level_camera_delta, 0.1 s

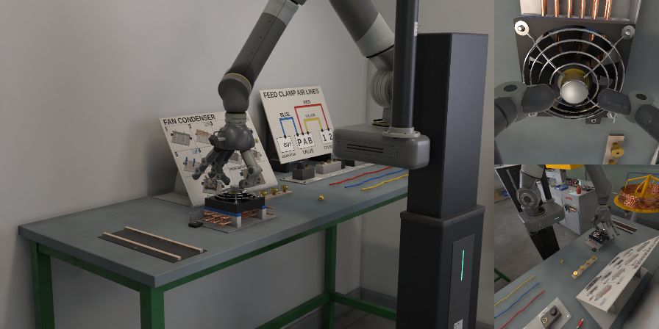R -36 364 1628, -2 100 1, -75 -2 66, 39, tips 0 -32 158, 30 124 157, 0 30 160, -30 120 161. Base. Camera 466, 0 18 98, 100 0 0

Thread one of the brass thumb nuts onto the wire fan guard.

R500485500500500500499t500500500i500500500m500500500r500503497 B500500500
